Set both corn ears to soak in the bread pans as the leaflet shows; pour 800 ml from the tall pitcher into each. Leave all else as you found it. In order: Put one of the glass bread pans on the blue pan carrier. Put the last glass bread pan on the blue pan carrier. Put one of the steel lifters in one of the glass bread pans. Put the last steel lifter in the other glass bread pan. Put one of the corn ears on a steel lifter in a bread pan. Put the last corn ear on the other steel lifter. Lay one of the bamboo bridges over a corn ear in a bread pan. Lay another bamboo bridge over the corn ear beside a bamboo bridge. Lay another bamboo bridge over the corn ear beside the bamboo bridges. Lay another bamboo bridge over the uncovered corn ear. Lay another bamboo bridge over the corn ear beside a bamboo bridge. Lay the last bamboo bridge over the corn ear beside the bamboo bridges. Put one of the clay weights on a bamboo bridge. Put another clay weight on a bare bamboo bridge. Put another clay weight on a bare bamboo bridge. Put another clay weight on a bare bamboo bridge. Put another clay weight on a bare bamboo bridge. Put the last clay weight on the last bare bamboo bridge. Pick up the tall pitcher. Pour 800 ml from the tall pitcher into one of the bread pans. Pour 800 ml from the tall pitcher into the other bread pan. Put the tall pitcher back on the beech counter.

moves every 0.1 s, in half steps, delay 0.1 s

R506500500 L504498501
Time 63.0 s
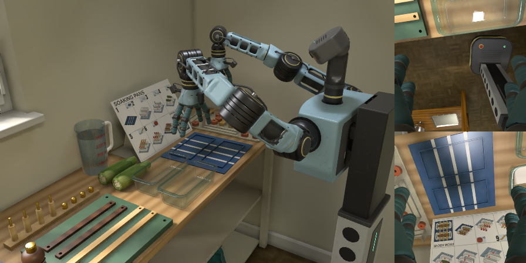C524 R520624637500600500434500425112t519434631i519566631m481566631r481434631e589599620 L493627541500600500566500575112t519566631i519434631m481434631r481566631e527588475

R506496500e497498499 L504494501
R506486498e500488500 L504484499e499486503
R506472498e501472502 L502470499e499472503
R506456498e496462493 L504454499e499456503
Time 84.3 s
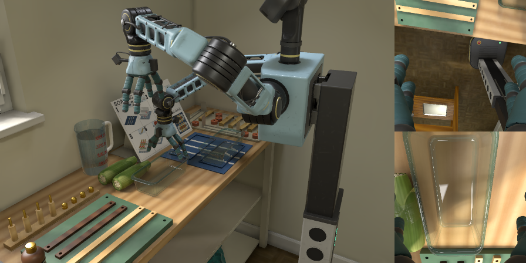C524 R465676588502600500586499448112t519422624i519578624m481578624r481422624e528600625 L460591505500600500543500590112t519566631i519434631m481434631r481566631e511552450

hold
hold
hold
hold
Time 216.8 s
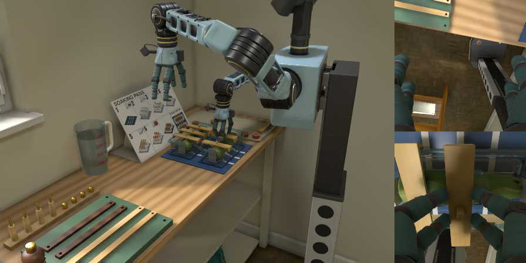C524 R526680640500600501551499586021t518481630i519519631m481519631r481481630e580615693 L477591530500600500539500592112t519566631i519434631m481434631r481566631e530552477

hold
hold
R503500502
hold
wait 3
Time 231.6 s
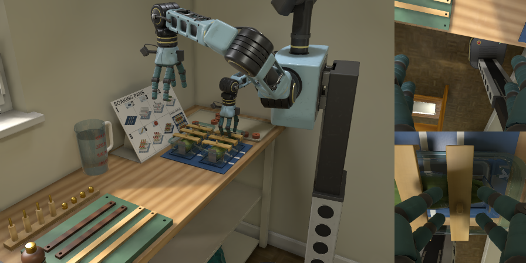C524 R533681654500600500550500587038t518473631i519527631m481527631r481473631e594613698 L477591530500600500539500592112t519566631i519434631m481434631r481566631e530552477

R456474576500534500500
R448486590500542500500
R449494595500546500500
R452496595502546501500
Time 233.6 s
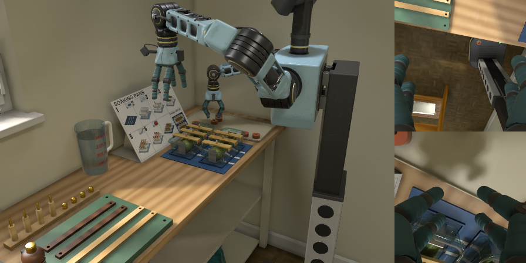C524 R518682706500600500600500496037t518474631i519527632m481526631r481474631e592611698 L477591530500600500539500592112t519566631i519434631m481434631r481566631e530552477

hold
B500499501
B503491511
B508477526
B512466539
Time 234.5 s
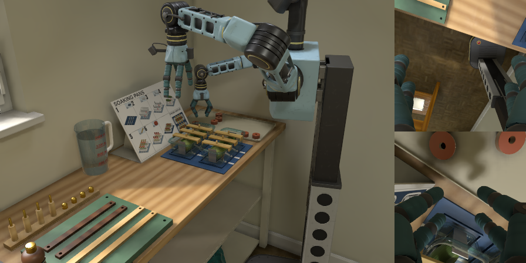C524 R501683714500600500600500509037t518474631i519527632m481526631r481474631e577611713 L484591535500600499526501597112t519566631i519434631m481434631r481566631e543552486

R501488480
hold
hold
hold
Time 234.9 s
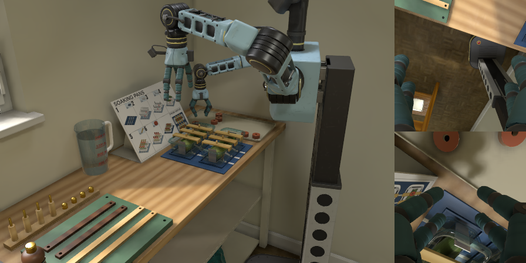C524 R501681710500600501600500510037t518474631i519527632m481526631r481474631e577611713 L483591530500600501526499597112t519566631i519434631m481434631r481566631e543552486

hold
hold
hold
hold
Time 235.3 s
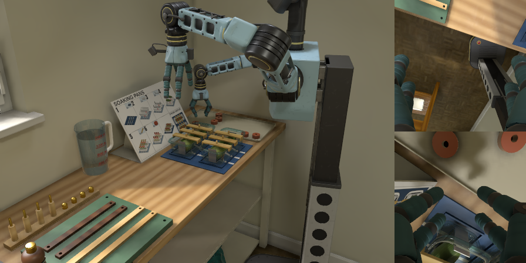C524 R501682712500600500600500509037t518474631i519527632m481526631r481474631e577611713 L483591533500600500526500596112t519566631i519434631m481434631r481566631e543552486

hold
hold
hold
R518510500500508500500
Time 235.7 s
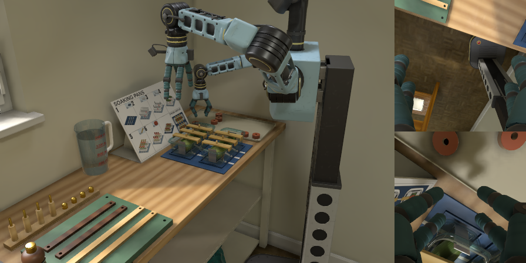C524 R501682712500600501600500509037t518474631i519527632m481526631r481474631e577611713 L483591532500600500526500596112t519566631i519434631m481434631r481566631e543552486

R531520503500518500500
R531532518500530500500
R513540540500540500500
R480544564500542500500
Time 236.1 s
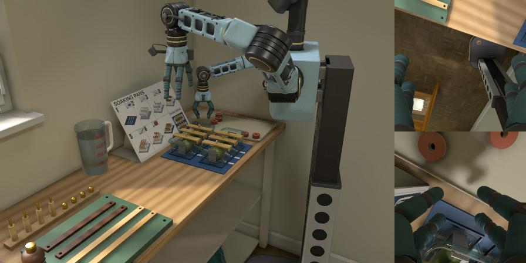C524 R505686713500600501600500498037t518474631i519527632m481526631r481474631e579611714 L484591532500600500526500596112t519566631i519434631m481434631r481566631e543552486

R449542580499538502500
R439534576500530500500
R444522560500522500500
R465510536
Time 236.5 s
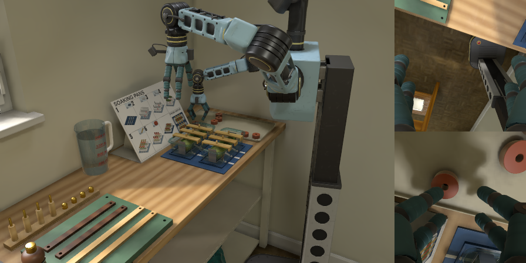C524 R498693726501600499597499477037t518474631i519527632m481526631r481474631e571615709 L483591532500600500526500596112t519566631i519434631m481434631r481566631e543552486

hold
R498498506503502503500
hold
hold
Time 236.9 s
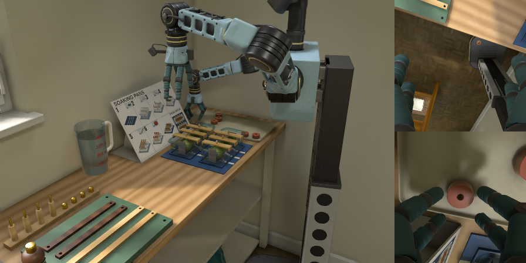C524 R494694729500600500596500473037t518474631i519527632m481526631r481474631e564616705 L483591532500600500526500596112t519566631i519434631m481434631r481566631e543552486

R501500498
hold
R501508496
R501522496
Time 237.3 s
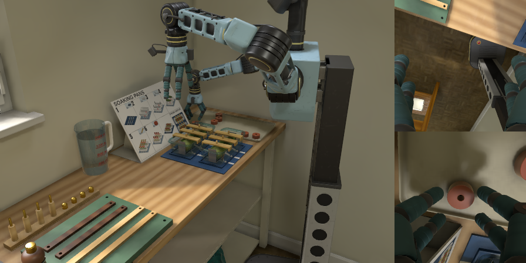C524 R494694729500600500596500473037t518474631i519527632m481526631r481474631e564616706 L483591532500600500526500596112t519566631i519434631m481434631r481566631e543552486

R501536496
R501544498
R501538498
hold
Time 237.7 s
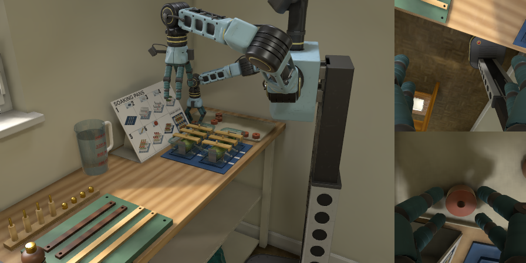C524 R494700729500600500596500473037t518474631i519527632m481526631r481474631e562619703 L483591532500600500526500596112t519566631i519434631m481434631r481566631e543552486

hold
hold
R504500498t500511500i500488499m500489500r500511500
Rt500507498i500488497m500490498r500511497
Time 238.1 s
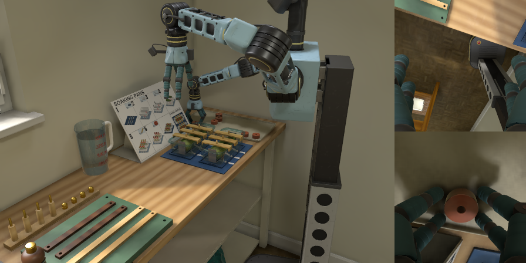C524 R494702729500600500596500473036t518474631i519527632m481526631r481474631e561620702 L483591532500600500526500596112t519566631i519434631m481434631r481566631e543552486

Rt500504500i500495500m500497500r500504500
Rt500504500i500495500m500496500r500504500
Rt500503501i500502501r500498501
Rt500504500
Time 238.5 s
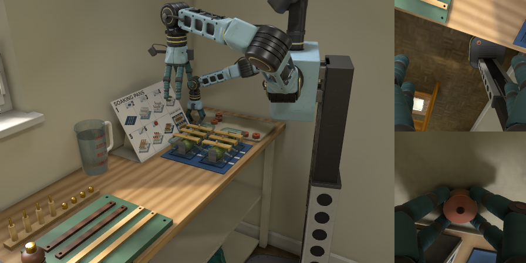C524 R494702729500600500596500473020t518482631i519518631m481519631r481482631e561620702 L483591532500600500526500596112t519566631i519434631m481434631r481566631e543552486

Rt500507498i500488496m500490497r500511497
Rt500516493i500473488m500476489r500526489
Rt500517492i500472487m500474487r500527487
Rt500513494i500481491m500480490r500519491
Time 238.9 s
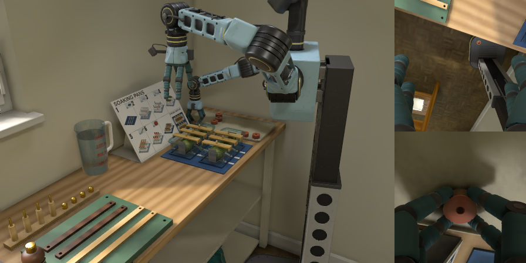C524 R494702729500600500596500473013t519485630i519515630m481515630r481485630e561620702 L483591532500600500526500596112t519566631i519434631m481434631r481566631e543552486

Rt500510496i500483493m500484493r500516493
Rt500509496i500484493r500515494
Ri500485493m500485493r500514494
Ri500485494
hold
Rt499510496i500484493m500484493r500516493
Ri500483493
Rr500517493
hold
R503496497
hold
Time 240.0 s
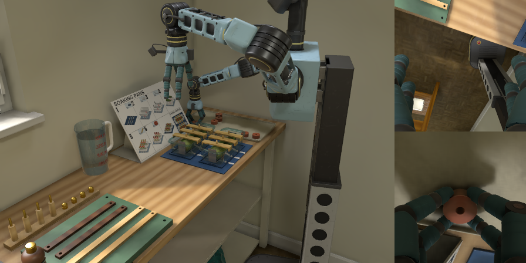C524 R494702729500600500596500473014t519485630i519515630m481515630r481485630e561620702 L483591532500600500526500596112t519566631i519434631m481434631r481566631e543552486

hold
hold
R503472500
R503442500
